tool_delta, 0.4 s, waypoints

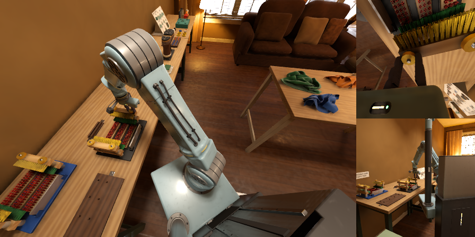R -284 524 445, 0 100 0, -96 0 28, 27. Camera 1463, 0 81 59, 100 0 0

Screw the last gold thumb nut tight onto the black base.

R489494500500500609474
